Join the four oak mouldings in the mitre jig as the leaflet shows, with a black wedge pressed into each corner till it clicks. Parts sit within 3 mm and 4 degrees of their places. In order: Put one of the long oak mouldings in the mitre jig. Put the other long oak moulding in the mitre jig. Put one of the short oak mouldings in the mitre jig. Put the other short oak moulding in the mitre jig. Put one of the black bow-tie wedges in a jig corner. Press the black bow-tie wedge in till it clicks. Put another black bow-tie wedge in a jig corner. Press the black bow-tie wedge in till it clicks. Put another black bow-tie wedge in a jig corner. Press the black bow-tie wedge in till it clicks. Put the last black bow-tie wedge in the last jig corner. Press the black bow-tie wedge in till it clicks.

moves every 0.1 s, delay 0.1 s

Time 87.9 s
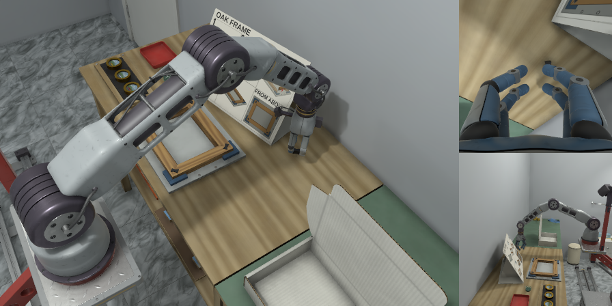C550 R559748471500600500523500597023t519480647i518519647m482520647r482481646e497637423

R507513510500496499500
R502508503
hold
R500500500
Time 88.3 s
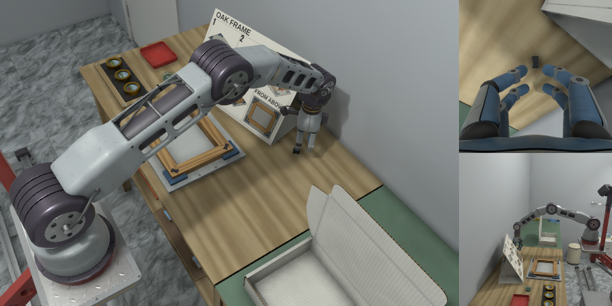C550 R562752475500600500518500598023t519480647i518519647m482520647r482481646e498642424

hold
hold
R500505500
R499511499500499500500
R499517499
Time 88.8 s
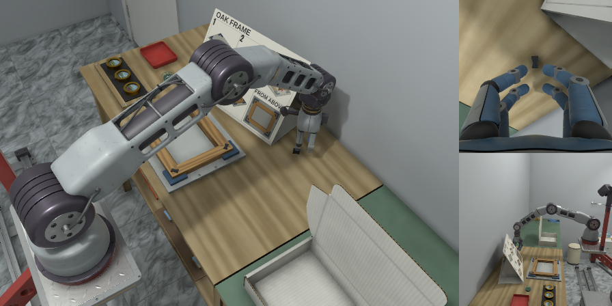C550 R562754475500600500518500598023t519480647i518519647m482520647r482481646e498643424

R499517499t500502500i500497500m500498500r500501500
R500516500t500505500i500494500m500495500r500504500
R500512500t500505500
R500507500t500505500i500494499m500495500r500504500
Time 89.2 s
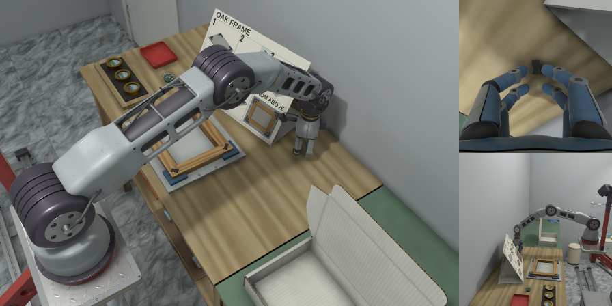C550 R561759474500600500517500599016t519483647i518516647m482517647r482483646e499647425

Rt500505500i500494499m500495500r500504500
Rt500505500i500494500m500495500r500504500
Rt500505500i500495500m500495500r500504500
Rt500500499i500501500m500495500r500504500
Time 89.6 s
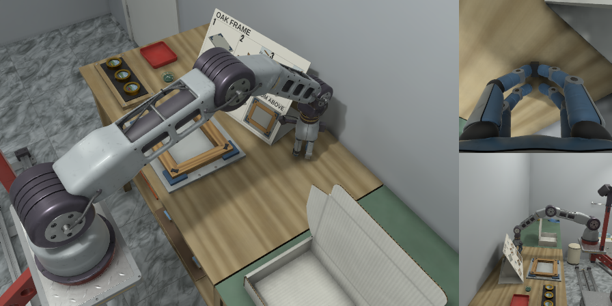C550 R561760474500600500517500599006t519488647i518510647m482511647r482487646e499647425

Rt500500499i500501499m500495500r500504500
R500494500m500495500r500505500
R500486500r500505500
R500478501r500505500
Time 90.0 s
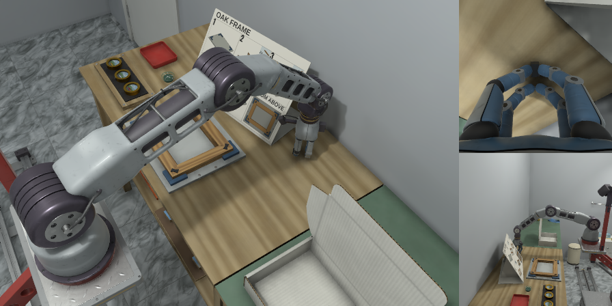C550 R561759474500600500517500599008t519488647i518512647m482506647r482492647e498645425

R500478501t500504499i500494498m500494497r500505498
R500485500t500508496i500488495m500487493r500511494
Rt500512495i500483492m500482490r500515491
Rt500511495i500484493
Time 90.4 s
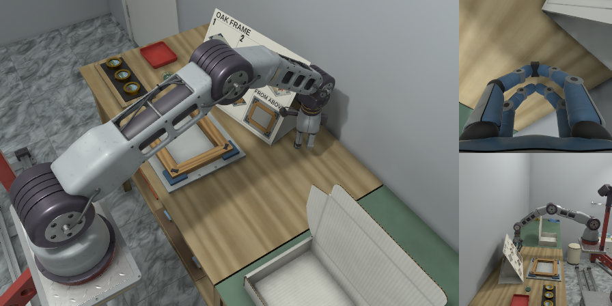C550 R561752475501600500517500599004t519490646i518510646m482505646r482493646e497641424

R500500500m500484492
hold
R500496499
R499489498
R493486491500497500500
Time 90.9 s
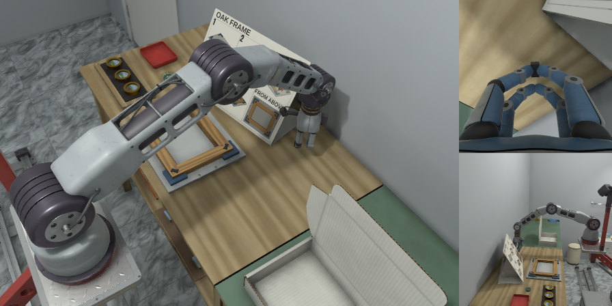C550 R561750474500600500517500599004t519490646i518510646m482504646r482494646e497640424

R483490479500494500500
R469496475500489501500
R455499482500485501500
R444500497500482500500
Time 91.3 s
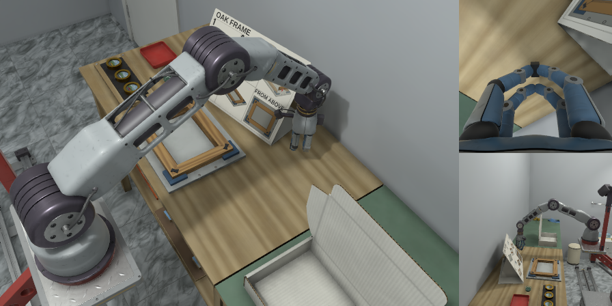C550 R550748466500600500503500600004t519490646i518510646m482504646r482494646e493626420

R440500509500481500500
R440500517499480501500
R441500519499480501500
R441499520500481500500
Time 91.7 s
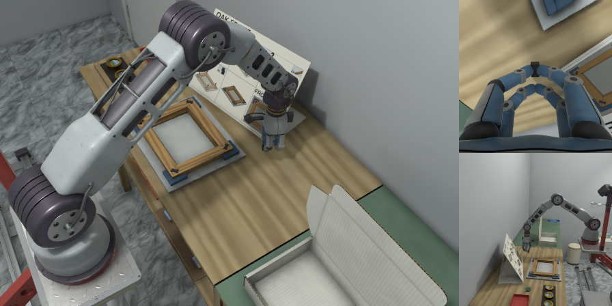C550 R529748470500600500480500598004t519490646i518510646m482504646r482494646e481616425

R441499520500481500500
R441500521500481501500
R442500522500480501500
R442500523500480501500
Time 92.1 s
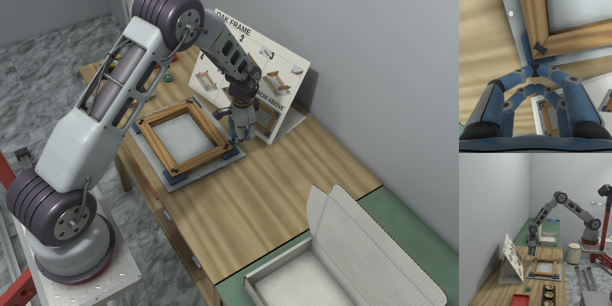C550 R505748478500600500454500589004t519490646i518510646m482504646r482494646e468611431

R443500524500480500500
R443500525500481500500
R444500526500481501500
R444500526500481501500
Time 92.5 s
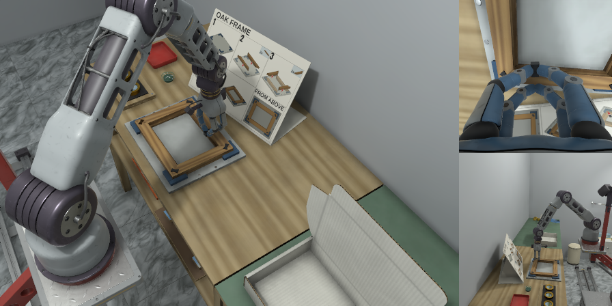C550 R482747488501600500432501573004t519490646i518510646m482504646r482494646e454610438

R444500525500480501500
R442500525500480500500
R443500525500481500500
R443500524500481501500
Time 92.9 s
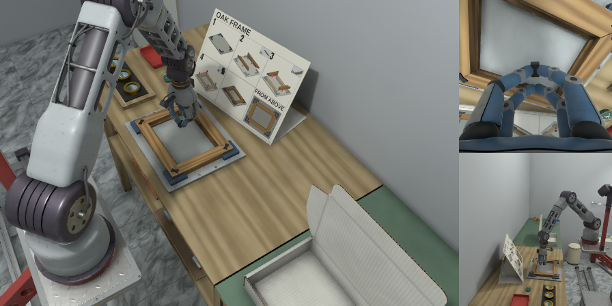C550 R459748498501600500414501552004t519490646i518510646m482504646r482494646e440610444

R444500523500481501500
R447500522501482501500
R453500519501485500500
R466504514500489500500
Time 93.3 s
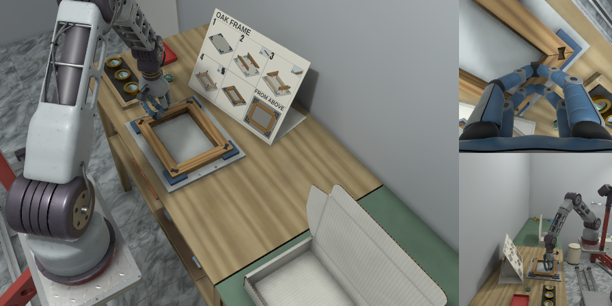C550 R437747507500600500404500528004t519490646i518510646m482504646r482494646e428612448

R480509508500493501500
R492510504500497501500
hold
R499502500
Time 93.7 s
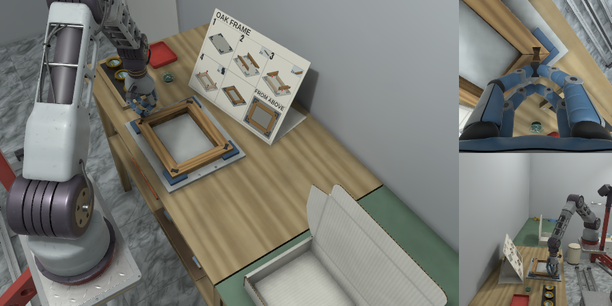C550 R429750510500600500402500520004t519490646i518510646m482504646r482494646e425615450

hold
hold
R499501495
R498502490
R496502487
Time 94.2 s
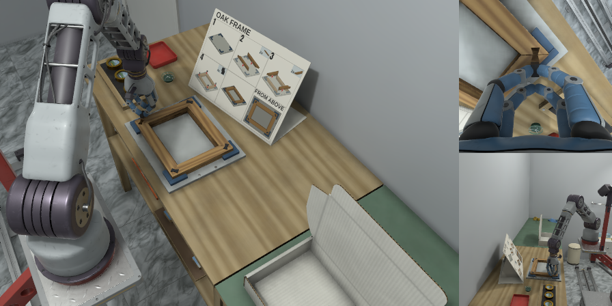C550 R429751508500600500402500520004t519490646i518510646m482504646r482494646e424614450

R496502488
R498502492
R500503497
R500503500
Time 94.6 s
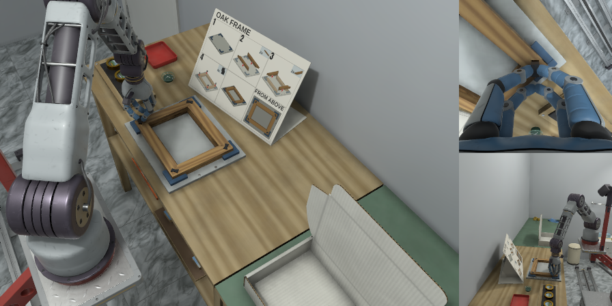C550 R428752504500600500402500520004t519490646i518510646m482504646r482494646e424613449

R499503500
R500502500
R500502500
R500502500
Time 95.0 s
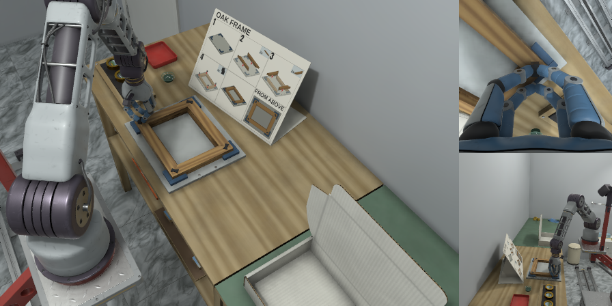C550 R428753504500600500402500520004t519490646i518510646m482504646r482494646e424614449

hold
hold
hold
R500499500t500505498i500492497m500492496r500508497
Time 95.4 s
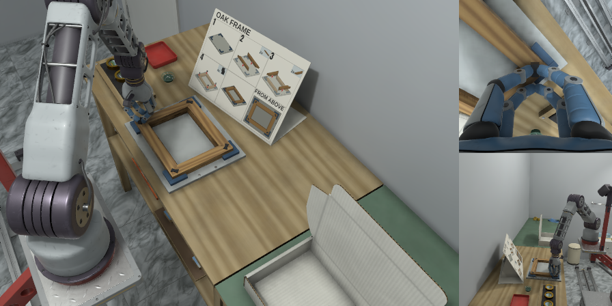C550 R428753504500600500402500520004t519490646i518510646m482504646r482494646e424614450

Rt500501500i500499500m500499500r500501500
Rt500499500i500501500m500501500r500499500
hold
Rt500499499i500501499m500501499r500499499
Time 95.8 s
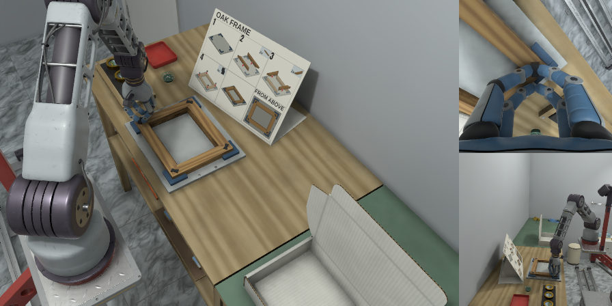C550 R428753504500600500402500520007t519489646i518511647m482506647r482492646e424614449

hold
R500498500t500495500i500504500m500504500r500496500
R500497500t500496500
R499493500m500505500r500495500
